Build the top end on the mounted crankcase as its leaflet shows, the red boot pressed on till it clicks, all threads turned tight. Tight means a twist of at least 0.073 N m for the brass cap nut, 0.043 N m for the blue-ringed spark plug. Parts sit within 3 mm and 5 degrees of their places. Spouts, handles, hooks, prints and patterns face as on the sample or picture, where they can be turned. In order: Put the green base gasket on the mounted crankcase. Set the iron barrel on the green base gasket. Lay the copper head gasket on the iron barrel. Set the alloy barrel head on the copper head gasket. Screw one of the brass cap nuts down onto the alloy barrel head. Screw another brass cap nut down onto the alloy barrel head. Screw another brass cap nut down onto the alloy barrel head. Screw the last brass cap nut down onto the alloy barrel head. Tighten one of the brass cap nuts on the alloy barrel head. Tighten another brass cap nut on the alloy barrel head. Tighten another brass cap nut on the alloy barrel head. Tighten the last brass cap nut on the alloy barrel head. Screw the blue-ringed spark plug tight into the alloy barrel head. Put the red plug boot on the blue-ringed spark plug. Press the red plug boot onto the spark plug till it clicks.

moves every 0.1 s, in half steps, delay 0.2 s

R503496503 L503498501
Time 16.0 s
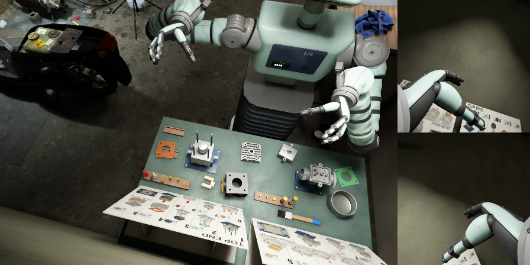C562 R485608360527524407415460465081t513490603i518589604m503590605e458659449 L574634327408525470478531592080t513510603i518411604m503411605e646692344

hold
R503498501
R503500501 L503498503
L503500503
R505500502 L503502501
R504502501e499506498 L503502501e499508496
R503504501 L503504503e496510495
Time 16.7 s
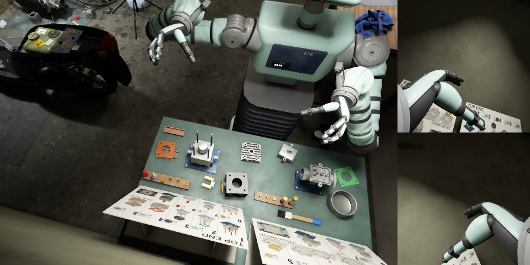C562 R485609360527524407415460465081t513490603i518589604m503590605e458659449 L574634327408525470478531592080t513510603i518411604m503411605e647692344

R503504501 L503504501e496510495
R503502501 L503502501e497508497
R503504503 L503504503e499510496
R504506505 L503506503e499510496
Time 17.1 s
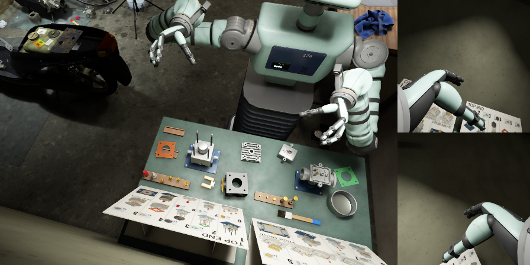C562 R485610360527524407415461465081t513490603i518589604m503590605e458661449 L574636327408525470478531592080t513510603i518411604m503411605e646694343

R503506503 L503506503e499512496
R504506501 L504508501e497512497
R504506501 L504508501e497514497
R503508501 L503508501e497512497
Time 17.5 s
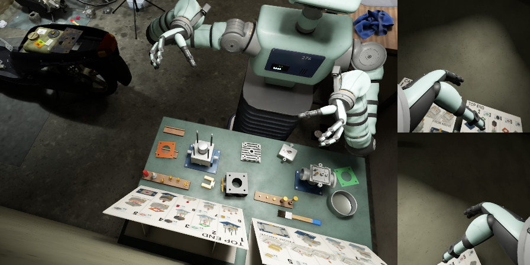C562 R485612360527524407415460465081t513490603i518589604m503590605e458663448 L574638327408525470478531592080t513510603i518411604m503411605e645696343

R503508503e501510502 L501508504e497512497
R503508503e501510502 L503510503e496514495
R503508503e499512498 L503510503e496514495
R503508501e499514496 L503508501e496514495
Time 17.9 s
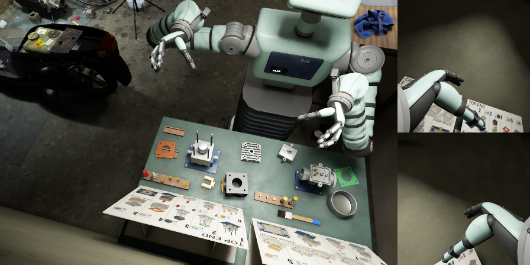C562 R485615360527524407415461465081t513490603i518589604m503590605e458666448 L574640327408525470478531592080t513510603i518411604m503411605e644699342

R503508501e499514496 L503508501e496512495
R503508503e499514496 L503510503e496514495
R503508503 L503508503e494514496
R503508503 L503508501e495514498
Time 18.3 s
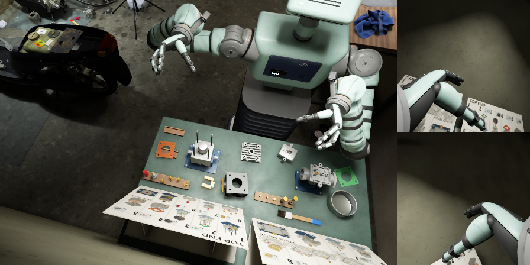C562 R485618360527524407415460465081t513490603i518589604m503590605e457669448 L574643327408525470478531592080t513510603i518411604m503411605e643702341

R503508503 L503508501e497514497
R505508502 L503508503e497512497
R504506501 L503508503e496512495
R503506501 L503506501e484520501
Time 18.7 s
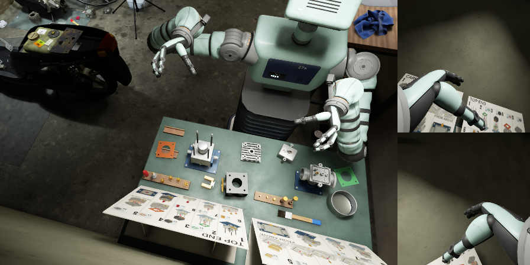C562 R485620360527524407415460465081t513490603i518589604m503590605e457672447 L574645327408525470478531592080t513510603i518411604m503411605e642705340

R503506503 L503504501e455536518
R503504503 L501502504e425550539
R501504504 L501504504e397556563
R501504504 Le377550585
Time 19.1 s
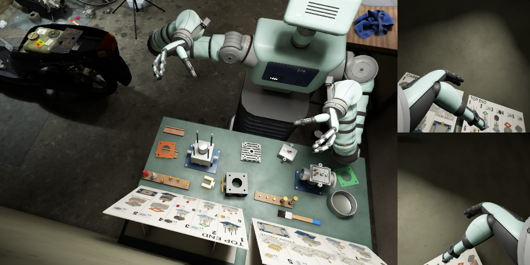C562 R485622360527524407415460465081t513490603i518589604m503590605e457674446 L574647327408525470478531592080t513510603i518411604m503411605e637710341

R503504503 L503504501e390534585
L504508501e431518558
R504500501 L504506499e474512524
Re500500506 L504502499e497506503
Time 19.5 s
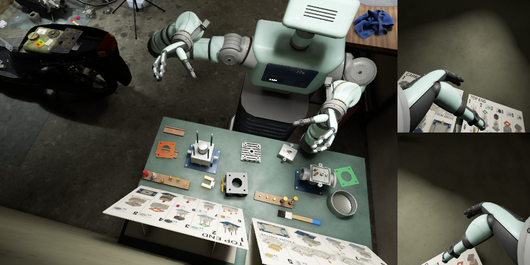C562 R485624360527524407415461465081t513490603i518589604m503590605e457676446 L574649327408525470478531593080t513510603i518411604m503411605e612719357

R505498502 L504500501
hold
hold
hold
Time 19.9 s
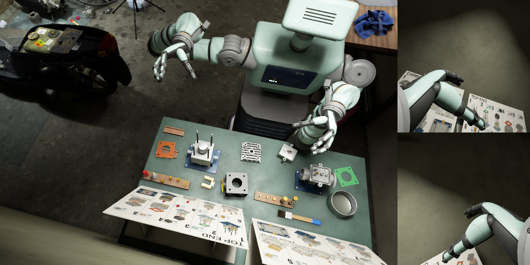C562 R485625360527524407415460465081t513490603i518589604m503590605e457676446 L574650326408525470478531592080t513510603i518411604m503411605e609721360

hold
hold
L503498501 B499498500
B496490500
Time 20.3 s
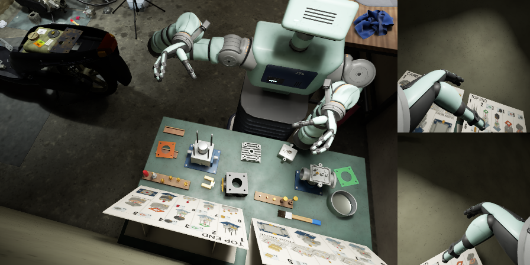C562 R485625360527524407415461465081t513490603i518589604m503590605e457676446 L574650327408525470478531592080t513510603i518411604m503411605e609721360

B491479500
B486469500
B483460500
B480452500
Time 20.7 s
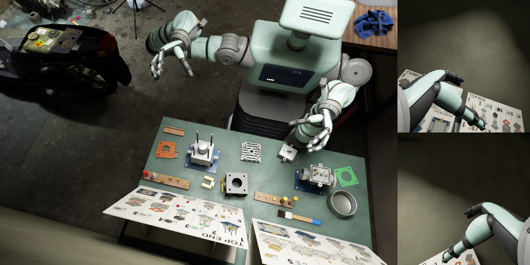C562 R481624363527525407415460465081t513490603i518589604m503590605e453677449 L570651330408525470478531593080t513510603i518411604m503411605e605721363

B477447499
B475444499
B474442500
B475441500
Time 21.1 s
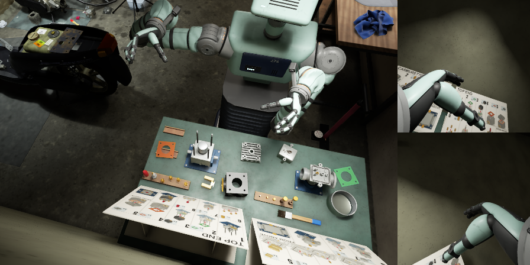C562 R461625378527524407415461465081t513490603i518589604m503590605e435677463 L549650345408525470478531592080t513510603i518411604m503411605e587721376

B476443500
B477448499
B480455499
B484462500
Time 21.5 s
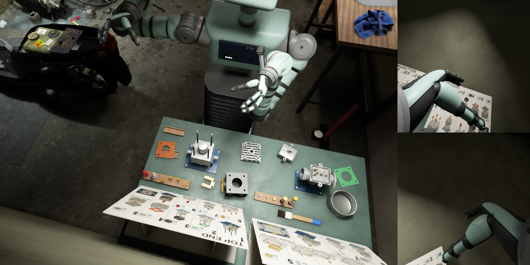C562 R438625396527524407415461465081t513490603i518589604m503590605e413676480 L527650362408525470478531592080t513510603i518411604m503411605e565721393

B488471500
B492482500
B496492500
hold
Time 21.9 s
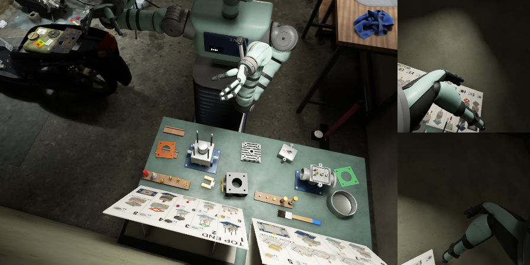C562 R425625406527524407415461466081t513490603i518589604m503590605e398676491 L513650372408525470478531592080t513510603i518411604m503411605e551721404

hold
hold
hold
hold
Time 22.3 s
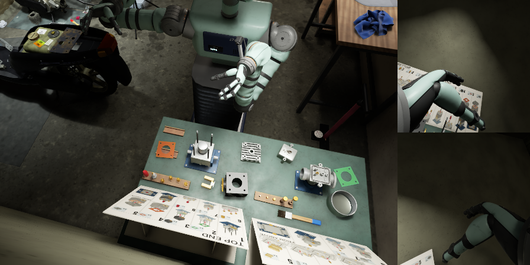C562 R425624406527525407415460465081t513490603i518589604m503590605e396676493 L514651372408525470478531593080t513510603i518411604m503411605e549721406

hold
hold
hold
hold
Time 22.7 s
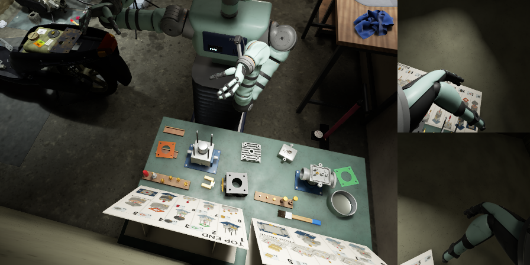C562 R424625406527524407415461465081t513490603i518589604m503590605e397677493 L513650373408525470478531592080t513510603i518411604m503411605e549721406

L500498500499500496500
L497502497495502491500e520502485
L497510492492504484500e539504474
L499516485490506478500e553502464
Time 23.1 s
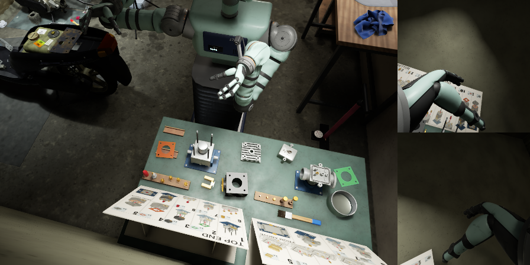C562 R424625406527524407415460465081t513490603i518589604m503590605e397676493 L513651372409527470479532592080t513510603i518411604m503411605e549721406

L500522481488506472500e568498457
L502530474487508464500e583494452
L508538468488508460500e597486449
L518546462490508455500e609478449
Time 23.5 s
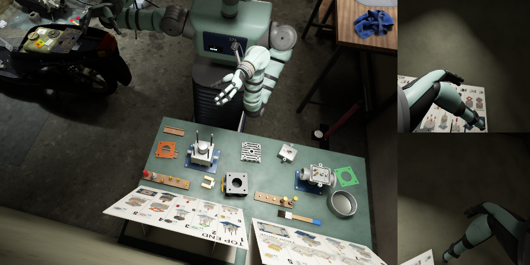C562 R424625406527524407415460465081t513490603i518589604m503590605e397676493 L512656368414541471490543590080t513510603i518411604m503411605e560721398

L531554455494506451500e620466454
L548558449499506449500e629454463
L566558447503504448500e634440472
L585554445507500449500e636428484
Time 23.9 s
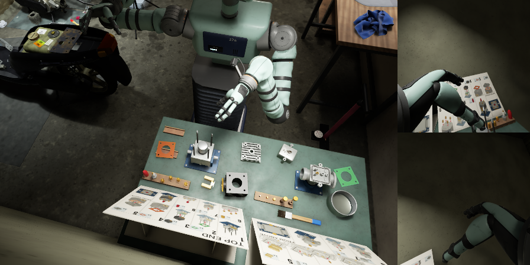C562 R424625406527524407415461465081t513490603i518589604m503590605e397677493 L517669359432567471511548587080t513510603i518411604m503411605e583716388

L602546447512494449500e635416499
L617536453516492454500e628406515
L628524460518488460500e620402528
L633510468520484466500e605400540
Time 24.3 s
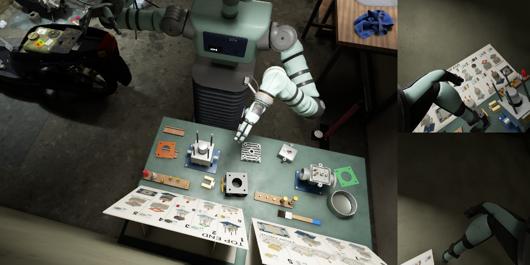C562 R424625406527524407415460465081t513490603i518589604m503590605e397677493 L534680348459588475525537589080t513510603i518411604m503411605e613701384

L633496479519482470500e589400549
L628484491519480476500e577404558
L620476498517478481500e561410559
L606470505514480485500e545422556
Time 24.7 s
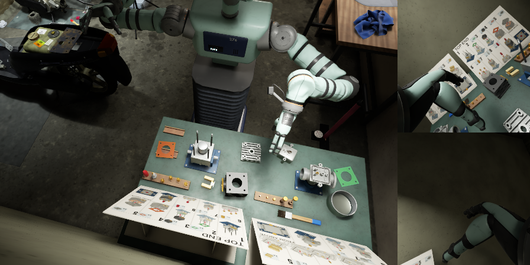C562 R425624406527524407415460465081t513490603i518589604m503590605e397677493 L563684341486598486523517596080t513510603i518411604m503410605e637679393

Re500498500 L591468511511482490500e534430554
L574468512509484495500e523442549
L558472514507486495500e516456539
L540478511505490496500e509472526
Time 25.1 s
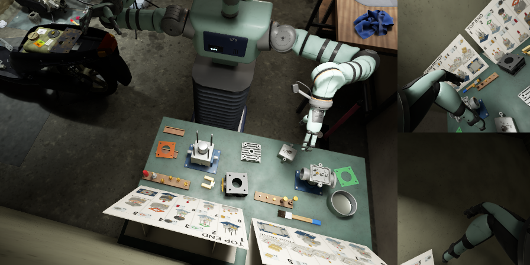C562 R425624406527524407415460465081t513490603i518589604m503590605e397677493 L589678342498600497508503600080t513510603i518411604m503410605e648661407

L524484509501494497500e503480516
L512492504
hold
hold
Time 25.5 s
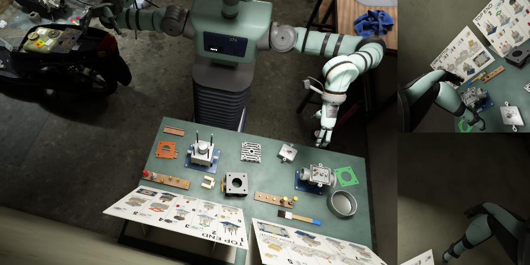C562 R425625406527524407415460465081t513490603i518589604m503590605e397677493 L597674344500600500501500600080t513510603i518411604m503410605e651653414

hold
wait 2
L500496506
hold
L501496504
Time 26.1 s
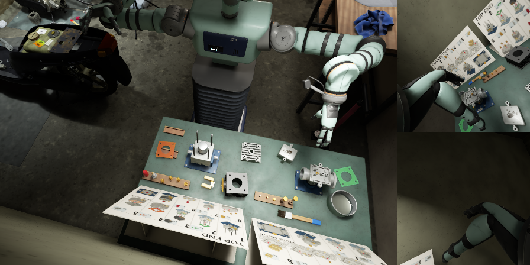C562 R425625406527524407415460465081t513490603i518589604m503590605e397677493 L597674344500600500501500600080t513510603i518411604m503410605e651653414

hold
hold
L525512493500498500500
L554528483500496500500
L573538479500494500500
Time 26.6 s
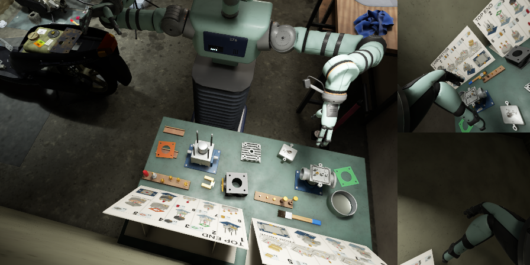C562 R425625406527524407415460465081t513490603i518589604m503590605e397677493 L597674344500600500501500600080t513510603i518411604m503410605e651653415

L583544477500494500500
L587546476500492500500
L583548475500492500500
L581554476500494500500
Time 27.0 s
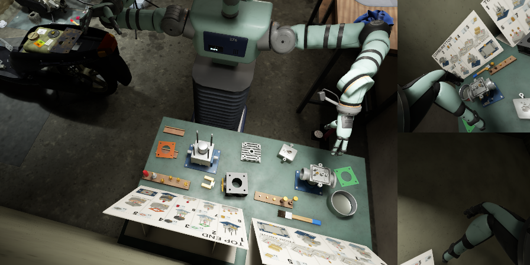C562 R425624406527524407415460465081t513490603i518589604m503590605e397677493 L614684339500600500497500600080t513510603i518411604m503410605e653645424

L579558477500494500500
L573562479497492499500
L569568480497492499500
L563574480500492500500
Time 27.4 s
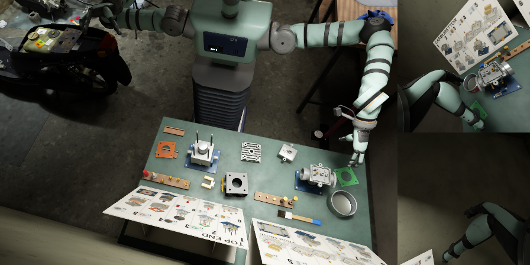C562 R425625406527524407415460465081t513490603i518589604m503590605e397677493 L629695334499600501492499600080t513510603i518411604m503410605e653643426

L557578482500492500500
L551582482499492498500
L543584485499492498500
L532578489500494500500
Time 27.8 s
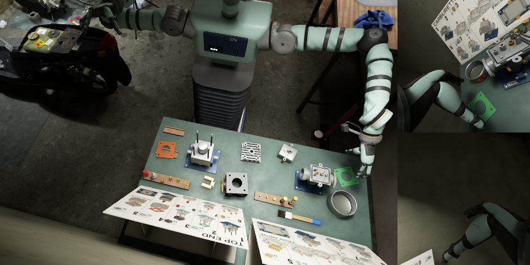C562 R425625406527524407415460465081t513490603i518589604m503590605e397677493 L645714328500600501486499599080t513510603i518411604m503410605e654651423

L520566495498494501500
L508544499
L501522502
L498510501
